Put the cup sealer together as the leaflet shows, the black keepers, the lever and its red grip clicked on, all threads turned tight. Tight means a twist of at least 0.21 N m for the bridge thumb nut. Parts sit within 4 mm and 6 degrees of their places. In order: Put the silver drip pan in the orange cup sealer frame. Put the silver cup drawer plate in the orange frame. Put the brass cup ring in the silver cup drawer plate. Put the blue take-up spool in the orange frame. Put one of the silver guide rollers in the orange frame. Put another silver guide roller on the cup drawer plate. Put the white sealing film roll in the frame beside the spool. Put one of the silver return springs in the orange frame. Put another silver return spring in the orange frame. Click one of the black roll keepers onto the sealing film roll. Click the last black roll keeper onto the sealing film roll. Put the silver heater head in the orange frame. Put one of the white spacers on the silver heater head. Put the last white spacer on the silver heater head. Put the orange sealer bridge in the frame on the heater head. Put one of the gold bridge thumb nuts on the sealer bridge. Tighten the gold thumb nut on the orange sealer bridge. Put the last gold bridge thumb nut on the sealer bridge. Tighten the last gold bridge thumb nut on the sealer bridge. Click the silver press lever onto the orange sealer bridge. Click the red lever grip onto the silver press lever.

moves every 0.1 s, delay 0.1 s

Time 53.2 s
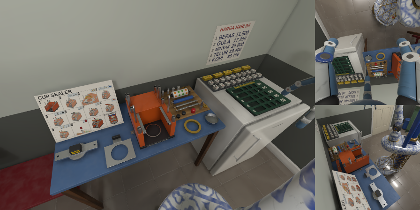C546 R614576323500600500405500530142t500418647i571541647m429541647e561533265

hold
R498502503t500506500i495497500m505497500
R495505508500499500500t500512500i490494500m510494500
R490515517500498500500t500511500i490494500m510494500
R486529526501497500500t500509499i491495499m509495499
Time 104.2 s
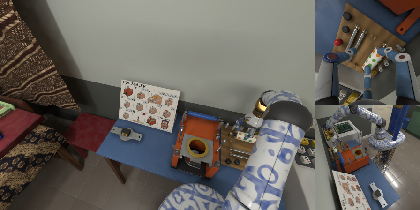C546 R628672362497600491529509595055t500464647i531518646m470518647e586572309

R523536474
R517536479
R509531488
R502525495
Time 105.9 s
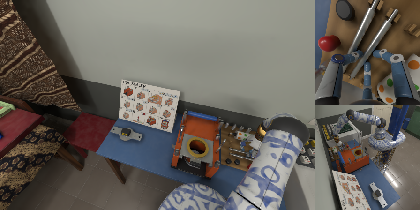C546 R640703349497600490529510595026t500480647i519511646m482510646e598589310

Rt500503497i498499498m502498498
R499502500t500506496i495497496m506496496
Rt500509496i493495495m509495495
hold
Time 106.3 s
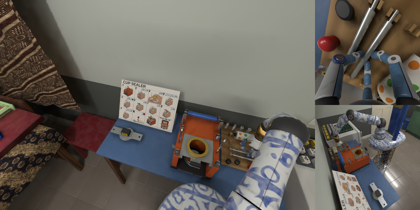C546 R640703349497600491529510595021t500481646i515510646m484509646e598589310

Rt500509496i495495497m507494496
R500498500
R500486500m504495498
R500472500e492481498
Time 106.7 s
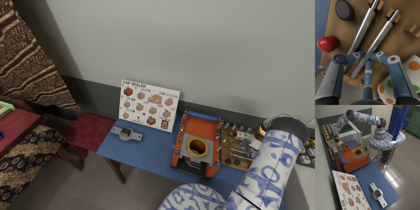C546 R639704349497599490529510595015t500482646i511509644m490509644e598589310

R499460499
R496453499
R491450498
R485450497
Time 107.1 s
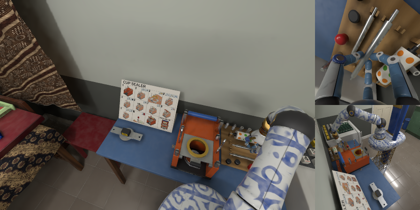C546 R639688349497600491529510595015t500482646i511509643m490509644e594578308

R478452496
R471455496
R465460496
R461464497
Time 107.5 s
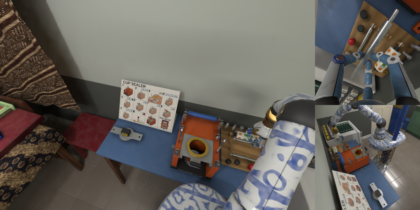C546 R631670347498600491529509595014t500482646i511509643m490509644e585561302

R457468499
R454472501
R452477503
R451480505499499501500
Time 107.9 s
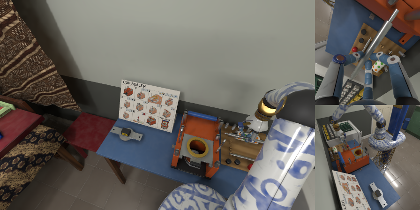C546 R611653346498600491529509595014t500482646i511509643m490509644e572549295

R449484507
R448488509
R448492511
R449496513
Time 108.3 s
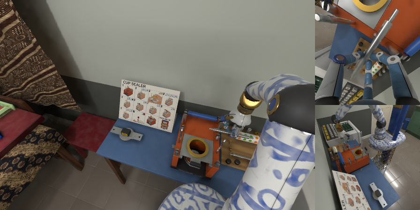C546 R589646349498600491528510595014t500482646i511509643m490509644e561543291

R450501516
R453506517
R460512517500500500500
R470516515
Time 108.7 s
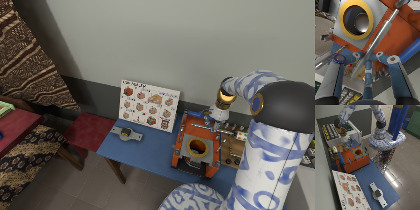C546 R567647356498599490528510595014t500482646i511509643m490509644e554543293

R483519509
R494519503
R499511500
hold
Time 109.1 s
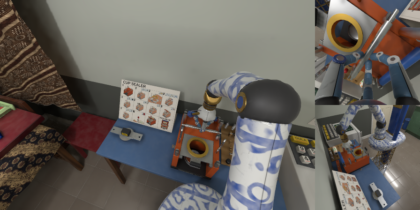C546 R559654360498599490528510595014t500482646i511509643m490509644e552547299

hold
R501500500
hold
hold
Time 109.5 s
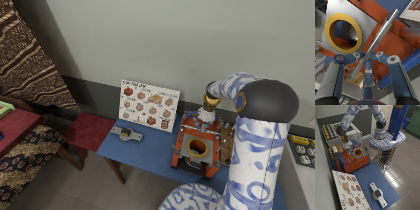C546 R559655360498599490528510595014t500482646i511509643m490509644e552547299

hold
R501500499500501501500
R502502499500502502500
R501505500
R501508500
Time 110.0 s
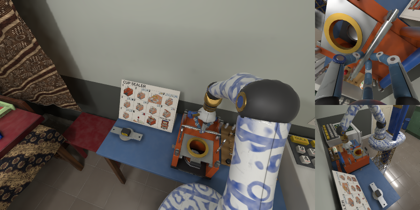C546 R559656360496599490529510595014t500482646i511509643m490509644e553547299

R500509500
R500509499
R500508500
R500507500
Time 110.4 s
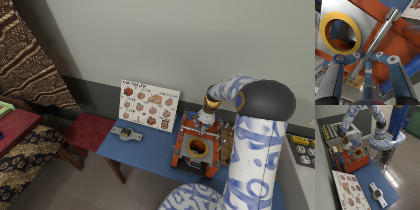C546 R559660360496599490530511595014t500482646i511509643m490509644e553549301

R500504500
hold
hold
hold
hold
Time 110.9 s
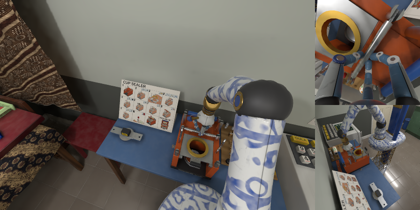C546 R559662360496599490529511595014t500482646i511509643m490509644e553549302

R501501500t500505498i498498499m502497499
Rt500499500i499500500m501500500
Ri501500500m499500500
R500496500t500499500i502500500m498501500
R500483501t500498500i503501500m497501500
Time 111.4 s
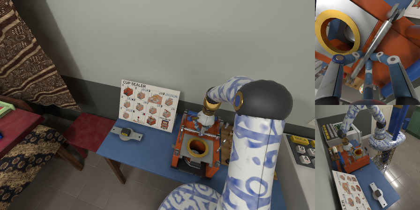C546 R559663360496599490529511595016t500480646i511510644m490510644e553550303

R502469502t500497500i503501500m497501500
R508462497t500492500i510505501m489504501
R516464491t500487500i515507502m484507502
R529473485i514506502m485506502
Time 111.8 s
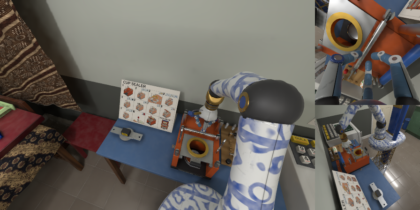C546 R560653360496599491529510595022t500477646i514510644m487511644e553545297

R541484481i509504502m490504501
R547495480i505502501
R549505480t500499500
R549513483500500499500
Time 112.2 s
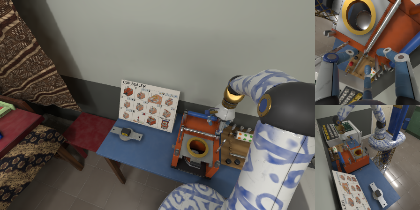C546 R574643353496599491529510595052t500465646i529517646m471517646e558542290

R549519486
R547523487
R546526489499499499500
R544530491
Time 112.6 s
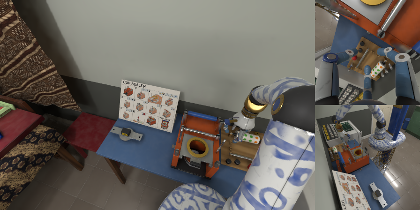C546 R599651345496599491529510595054t500465646i530518646m470518646e567545292

R542533493
R541535495501500499500
R539536496
R537538497
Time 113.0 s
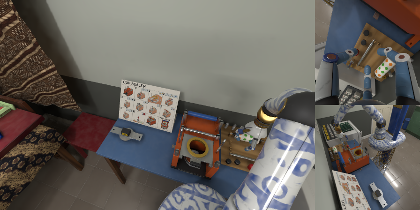C546 R615663343496599489529511595054t500465646i530518646m470518646e579555298

R534541499
R529543501
R522542501
R512535500
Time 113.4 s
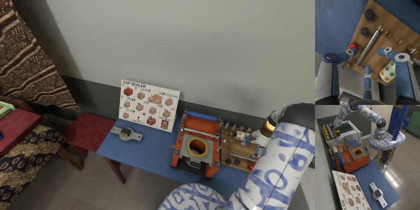C546 R632683342496599490529511595054t500465646i530518646m470518646e591569304

R503525500
R499513500
R499504500500499499500
hold
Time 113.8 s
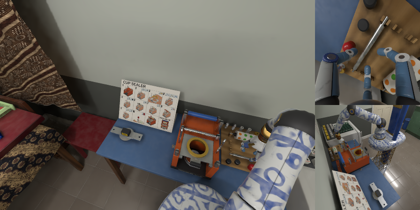C546 R636695342496599490529511595054t500465646i530518646m470518646e595577306

hold
hold
hold
R499510499t500502500i498499500m502499500
R499520499501501500500t500508500i493496500m506496500
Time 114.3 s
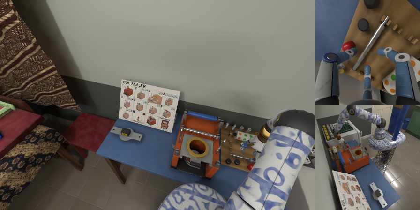C546 R636695342497599490528511595054t500465646i530518646m470518646e595577307

R499521499t500512500i490494500m509494500
R499517498t500512500i490494500m510494500
R500509499t500512500i490494500m510494500
Rt500512500i490494500m510494500
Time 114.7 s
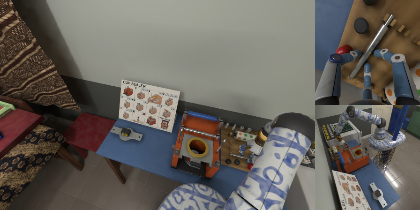C546 R635703341497600491529510595033t500476647i522512647m478513646e597582308

R500501500t500501500i498499500m503499500
Rt500502498i497498498m502499498
Rt500505495i494496495m505496495
Rt500508496i492495495m507495495
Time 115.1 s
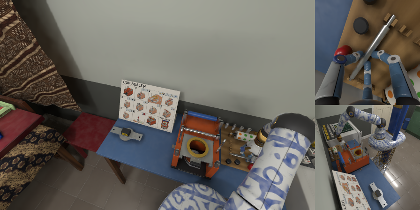C546 R635703341497600491529510595022t500480647i516510646m484510646e597582308

hold
Rt500508497i494495497m506495497
R500497500
R500485500
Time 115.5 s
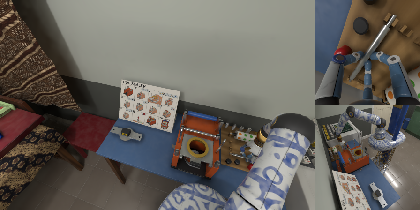C546 R635704341497600491529510595017t500481646i512509644m488509643e597582308

R500470500
R499457500
R498450500499500500500
R495447499
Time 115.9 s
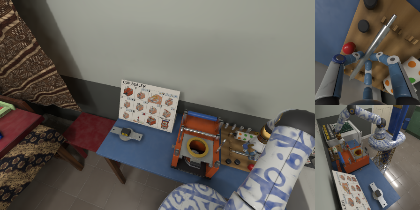C546 R635695341497600491529509595014t500481646i510509643m489508643e594574305

R490445499
R484446499498500501500
R479449499497500501500
R473452498496500502500
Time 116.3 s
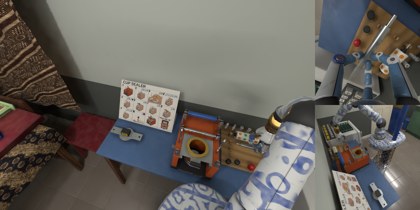C546 R632672341498600491529510595014t500481646i510509643m490508643e586560299

R467454497496500502500
R462458496496500502500
R459462496496500502500
R456466495495500502500
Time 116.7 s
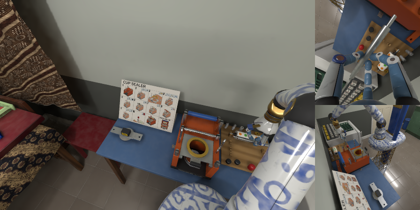C546 R617649339496599486528515595014t500481646i510509643m490508643e575548293

R454469494495500502500
R452472493495500502500
R450475492495500502500
R448479491496500502500
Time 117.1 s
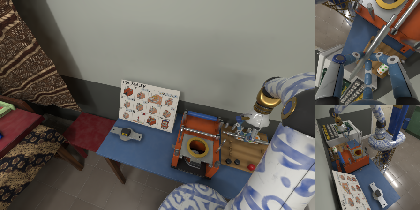C546 R600637337495598481528520594014t500481646i510509643m490508643e563540285

R447483490496500502500
R446487489495500502500
R446492489495500502500
R446501488496500502500
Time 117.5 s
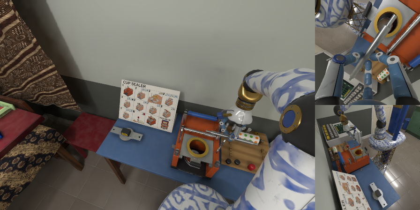C546 R575628332493596474528526592014t500481646i510509643m490508643e554535277

R448510488496500502500
R455524489496500502500
R465536491497500502500
R478546494497500502500
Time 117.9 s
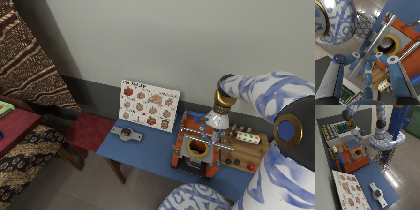C546 R555630327492595470527531591014t500481646i510509643m490508643e550534275

R489549497
R496541499499500501500
R499529499
R500515500
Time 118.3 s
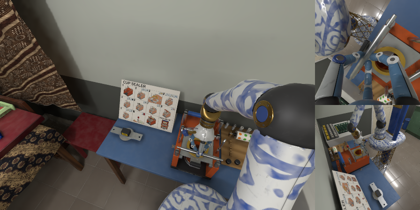C546 R547652324491593466526536590014t500481646i510509643m490508643e550539286

R500504500
hold
hold
hold
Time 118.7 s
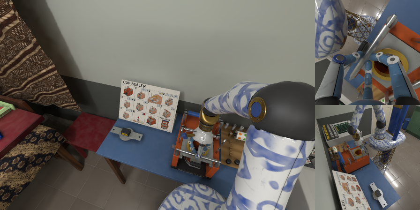C546 R547656324490594466526535590014t500481646i510509643m490508643e551540288

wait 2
R500501501499500499500
R499503501499500497500
R499507501
R500510500
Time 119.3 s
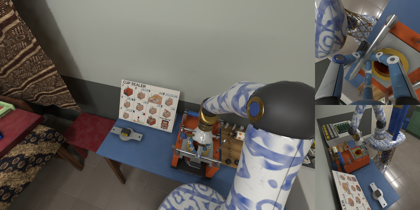C546 R546657325491593465527536590014t500481646i510509643m490508643e550540289

R500511500
R500510500
R500506500
hold
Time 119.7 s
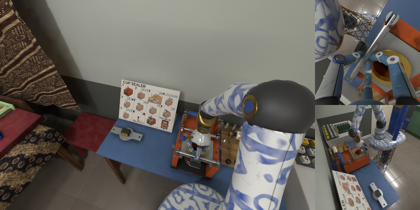C546 R546662325493593465527535590014t500481646i510509643m490508643e550542292

hold
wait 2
R500500500t500507497i498496499m501497499
R500501500t500501499i505500501m495500501
R500500500t500494500i512504503m489504503
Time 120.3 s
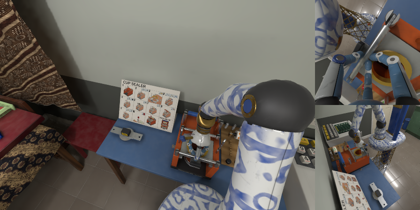C546 R546662325493594465527535590014t500481646i510509643m490508643e550542293

R500497501t500491500i514505503m487505503
R501491503t500492501i512505503m489505503
R501486505i505503501m495503501
R501486505
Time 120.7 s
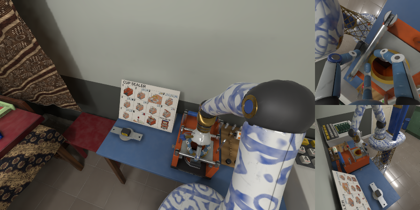C546 R547660326493594465527535590039t500473647i524514647m477514646e550542292

R501490504
R501494502
hold
R500500500
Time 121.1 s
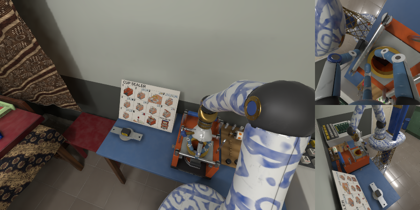C546 R547656327493594465527535590040t500472647i524514647m476514646e550541290

hold
hold
hold
R505488507t500495500i505502500m495502500
R512476516t500489500i510505500m490505500
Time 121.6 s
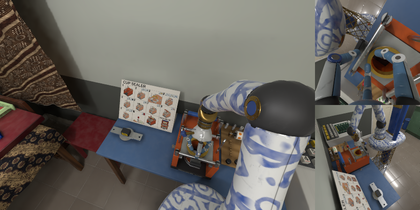C546 R547656327493594465527535590040t500472647i524514647m476514646e550541290

R522473526t500485500i514508500m486508500
R531477534t500483500i515509500m485509500
R537481536t500483500i516509500m484509500
R541484535t500483500i516509500m484509500
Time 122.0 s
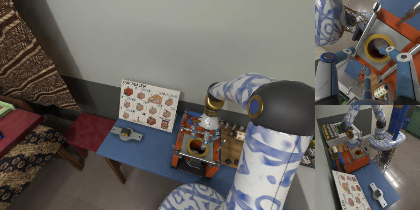C546 R554647336493594466527535590065t500459647i535520647m465520647e553542292

R544487533502500499500t500483500i516509500m484509500
R546490532504500498500t500487500i512507500m488507500
R548493529506500498500t500492499i507504499
R549495527507500498500
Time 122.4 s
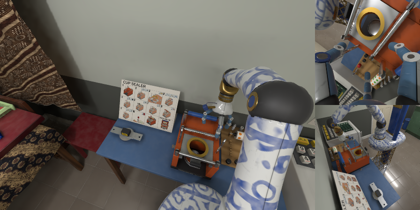C546 R574639353493594468528533590114t500435647i556532647m444532647e559549300

R551498524508499497500
R552501522509499497500
R552503520510500497500
R553506517510500497500
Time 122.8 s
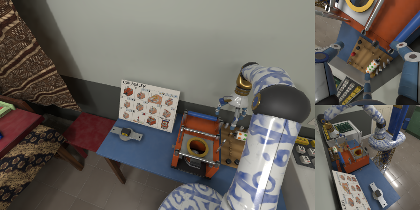C546 R596638364496597478528522593120t500432646i559534646m441534647e568555305

R554510514510500497500
R554514512510500497500
R552520509510500497500
R551525506510500497500
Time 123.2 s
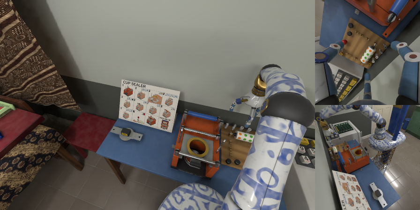C546 R618642371499600492528508596121t500431646i559534646m441534647e579563307

R547531503510500497500
R542537500510500497500
R535543498509500497500
R526549497508500497500
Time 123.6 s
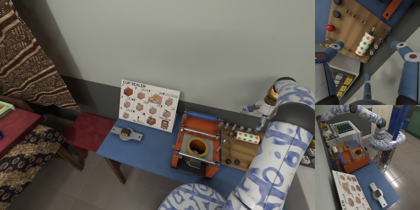C546 R638655373502600505528494596121t500431646i559534646m441534647e590572307

R516553498508500497500
R508551499506500498500
R504542500
R502531501502500499500
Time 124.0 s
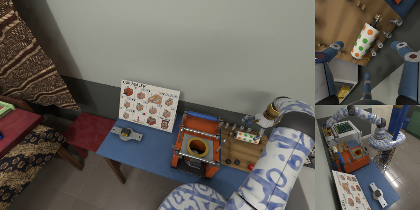C546 R646674373504599515528485595121t500431646i559534646m441534647e597580307

R501517500
hold
R500500500
hold
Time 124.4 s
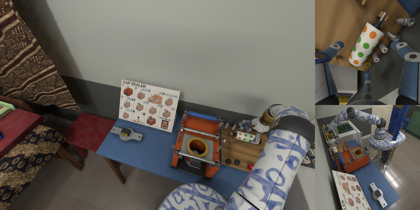C546 R647686373505598517528483594121t500431646i559534646m441534647e598585308

hold
hold
R500511502t500509500i495497500m504498499
R500521504t500514500i490494500m509495499
R500525504t500513500i489494500m510494500
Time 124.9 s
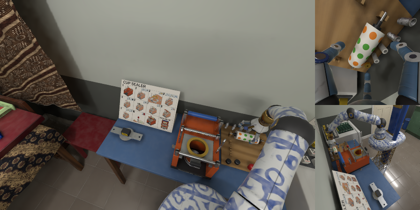C546 R647687374505598517528482594118t500434646i558533646m442533647e599586309

R500522503t500506500i489494500m511494500
R501518503500500500500t500502500i489494500m511493500
R501514503t500503500i489494500m511494500
R500507501t500506500i489494500m511494500
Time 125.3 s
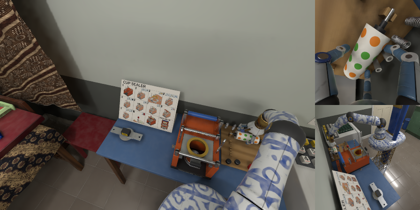C546 R647697375505599516528483594089t500446646i544526646m455526646e600594311

R500501500t500508500i490494500m510494500
Rt500510500i490494500m510494500
Rt500512500i491494500m498501500
Rt500503500i497497499m503497499
